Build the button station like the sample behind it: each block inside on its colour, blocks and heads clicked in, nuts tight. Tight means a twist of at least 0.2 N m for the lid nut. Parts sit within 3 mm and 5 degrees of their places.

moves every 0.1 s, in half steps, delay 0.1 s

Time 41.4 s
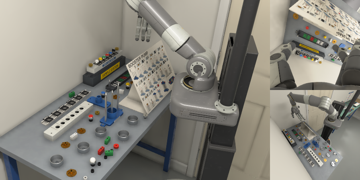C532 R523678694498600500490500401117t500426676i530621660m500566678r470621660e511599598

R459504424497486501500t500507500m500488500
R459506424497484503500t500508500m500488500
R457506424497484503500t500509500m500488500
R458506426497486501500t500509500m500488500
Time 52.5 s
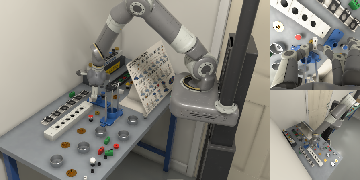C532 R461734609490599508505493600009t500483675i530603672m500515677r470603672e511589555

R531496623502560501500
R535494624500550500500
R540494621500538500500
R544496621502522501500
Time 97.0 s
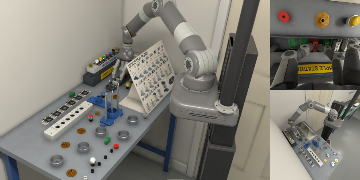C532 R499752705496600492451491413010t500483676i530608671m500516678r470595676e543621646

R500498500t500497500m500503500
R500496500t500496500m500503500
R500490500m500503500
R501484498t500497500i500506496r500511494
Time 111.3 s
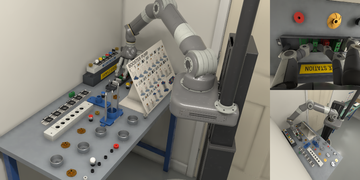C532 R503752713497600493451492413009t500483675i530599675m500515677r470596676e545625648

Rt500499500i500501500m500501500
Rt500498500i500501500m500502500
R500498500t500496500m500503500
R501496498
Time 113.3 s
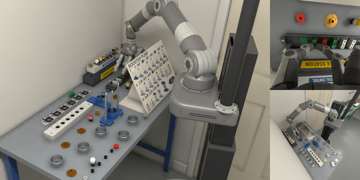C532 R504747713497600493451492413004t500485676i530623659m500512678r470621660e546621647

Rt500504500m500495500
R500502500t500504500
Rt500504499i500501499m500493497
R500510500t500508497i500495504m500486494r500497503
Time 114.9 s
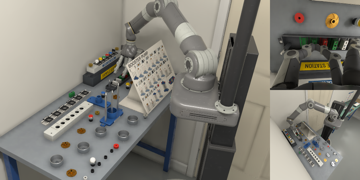C532 R503749712496600493451492413000t500490675i530613667m500505676r470616664e546623647

R501484498t500497500m500503500
R498472493t500496500i500500501m500504500
R490464484501500503500t500489500i500505496m500512500r500504497
R478466464501502504500t500481501i500507494m500520501r500506495
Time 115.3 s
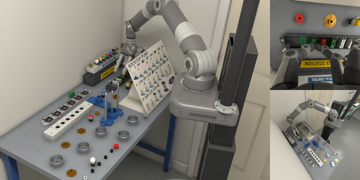C532 R503745711496600493451492413000t500486675i530614666m500509676r470616665e546620646

R463470444501502504500t500481501i500506496m500521502r500506495
R448476423503502505500i500505496m500515501r500505495
R438480410504504508500i500505495r500505496
R433480406503504509500i500507494r500504496
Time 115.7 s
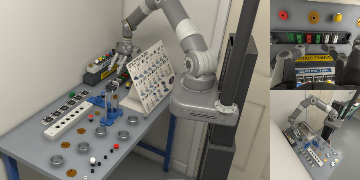C532 R494739698492600495450492414039t500468676i530618662m500530678r470620661e545609640

R428482407503504509500t500498500
R423490409503504509500r500505496
R418498412501502509500
R413508416501502509500
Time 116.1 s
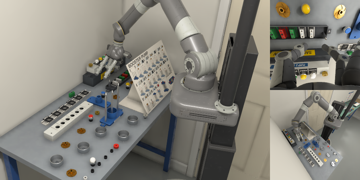C532 R478736678485599499447491415043t500466676i530625657m500532678r470623659e540599630

R411516422504504508500r500501499
R405520427504504508500e441508461
R402522430505502510500e439514460
R402522438505502510500
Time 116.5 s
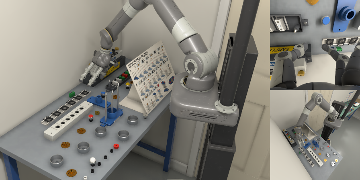C532 R457739661479598502446490417043t500465676i530625657m500532678r470625657e529599622

R400518444503504509500
R405518449503504509500
R413516456504502508500
R429514465505502506500
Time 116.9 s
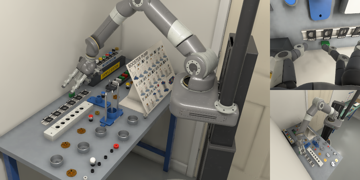C532 R436744649473596505444489418043t500465676i530625657m500532678r470625657e516605614

R441510473505502506500
R458508481503500505500
R473506487501500504500
R485502493
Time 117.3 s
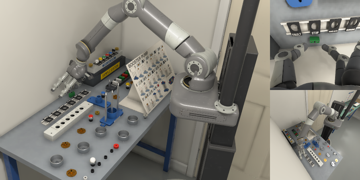C532 R424746643470595508444489418043t500465676i530625657m500532678r470625657e508610608

hold
hold
hold
hold
hold
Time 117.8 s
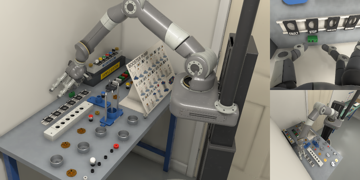C532 R423746643469595508444488418043t500465676i530625657m500532678r470625657e508611608

R502500501
R506502502500498500500
R508504502
R506506502500498500500
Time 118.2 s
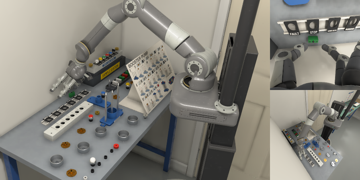C532 R424747643469595507444488418043t500465676i530625657m500532678r470625657e508611609

R502512501
R500518500
R500524500
R501524498
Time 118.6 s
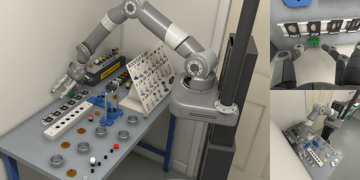C532 R424750643469595507445488417043t500465676i530625657m500532678r470625657e508612610

R500518500
R500510500
R500506500
hold
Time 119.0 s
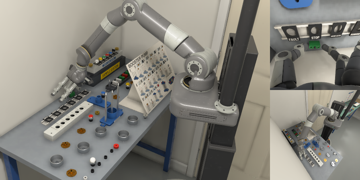C532 R424753643469595507445488417043t500465676i530625657m500532678r470625657e507615610

hold
hold
Rt500506500m500495500
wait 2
Rt500506500m500496500
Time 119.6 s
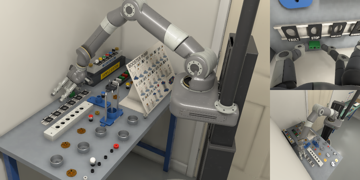C532 R424753643469595507445488417037t500469676i530625657m500529678r470625657e507615610

Rt500501500m500500501
Rt500503499i500499501m500495499r500498502
Rt500505498i500496504m500490497r500494505
Rt500507498i500491507m500487496r500493506
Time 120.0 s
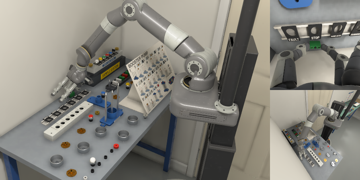C532 R424753643469595507445488417034t500471676i530625657m500528679r470625657e507615610

R500492500i500491507r500493506
R502474501t500508498i500492506r500492506
R513462504i500492506r500492506
R536458513i500492505m500488497r500492506
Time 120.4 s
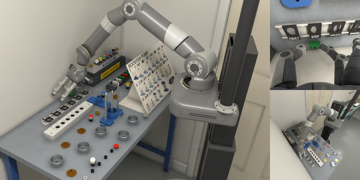C532 R424751643469595507445488417031t500472676i530615665m500526678r470616664e507613610

R561468525i500492505r500492505
R587484537i500492505
R598496541500502500500i500492505r500497502
R593500537i500492504r500495502
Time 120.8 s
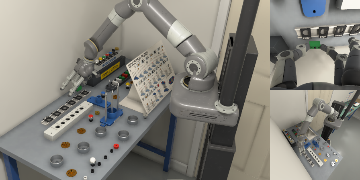C532 R437744648469595507445488417031t500472676i530606671m500526678r470606671e517604614

R578506531
R563516526
R543522517i500496501m500488496r500495502
R522522509r500494503
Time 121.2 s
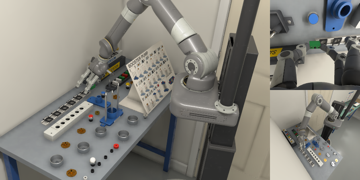C532 R454746656469595508444488418031t500472676i530598675m500526678r470601673e527601622

R510518503501502498500
R504512501
R502504501
hold
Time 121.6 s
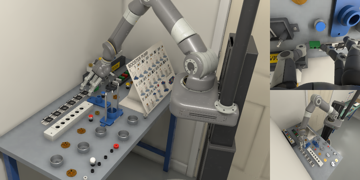C532 R458750657469595508444489418031t500472676i530594676m500526678r470595676e528602624

hold
R500500500
hold
R500504500
R500510500
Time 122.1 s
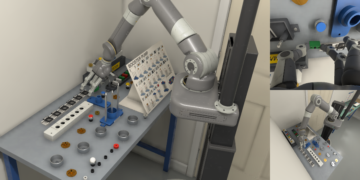C532 R458750657470595508444489418031t500472676i530594676m500526678r470595676e528602624

R500514500
R500514500
R500510500
R500506500
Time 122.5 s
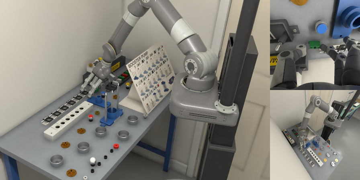C532 R458752657470595508444489418031t500472676i530594676m500526678r470595676e527604625

R500504500
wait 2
Rt500506498m500491497
Rt500502499m500497499
Rt500499500m500501500
Rt500498500m500502500
Rt500497500m500503500
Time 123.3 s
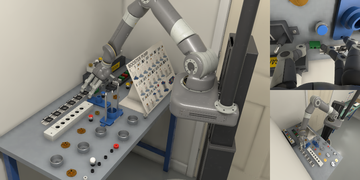C532 R458753657470595508444489418034t500471676i530594676m500528678r470595676e527605625

Rt500496500m500504500
Rt500495500i500514493m500504500r500514492
Ri500517491r500517491
Rt500498500i500521488m500501500r500520488
